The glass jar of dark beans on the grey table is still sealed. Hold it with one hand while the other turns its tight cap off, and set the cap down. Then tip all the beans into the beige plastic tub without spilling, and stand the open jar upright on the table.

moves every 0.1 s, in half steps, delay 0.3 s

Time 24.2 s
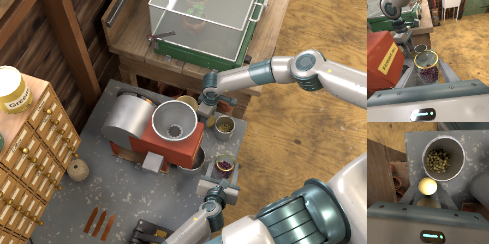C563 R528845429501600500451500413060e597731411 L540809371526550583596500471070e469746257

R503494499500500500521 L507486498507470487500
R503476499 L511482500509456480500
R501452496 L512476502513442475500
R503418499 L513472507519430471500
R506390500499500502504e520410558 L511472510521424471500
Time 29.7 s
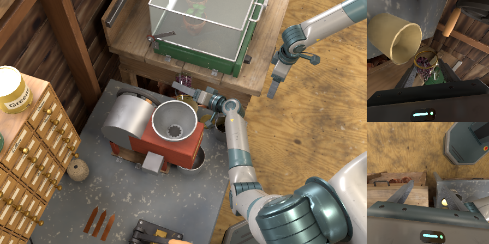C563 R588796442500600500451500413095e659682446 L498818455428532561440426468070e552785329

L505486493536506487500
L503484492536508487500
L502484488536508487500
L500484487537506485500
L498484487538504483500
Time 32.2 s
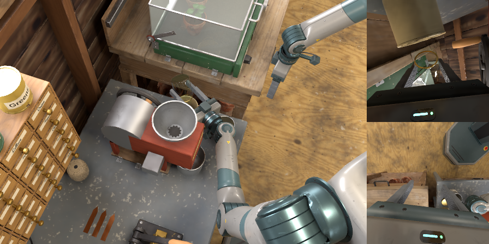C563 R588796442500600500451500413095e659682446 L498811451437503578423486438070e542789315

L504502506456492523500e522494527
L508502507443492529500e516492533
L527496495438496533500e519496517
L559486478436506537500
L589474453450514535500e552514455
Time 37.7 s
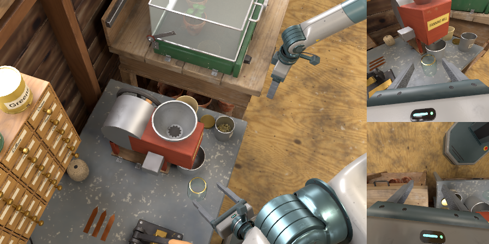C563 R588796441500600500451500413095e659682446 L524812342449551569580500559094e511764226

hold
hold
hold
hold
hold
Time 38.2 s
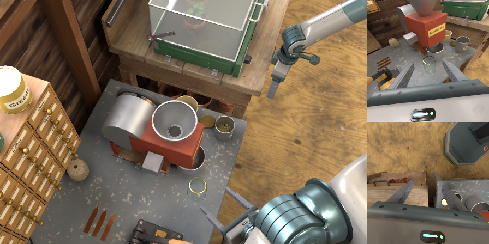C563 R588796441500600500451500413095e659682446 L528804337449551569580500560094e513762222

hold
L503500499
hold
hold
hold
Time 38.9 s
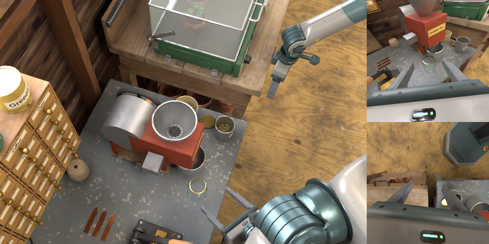C563 R588796441500600500451500413095e659682446 L528805337449550569580500560094e513762222

done
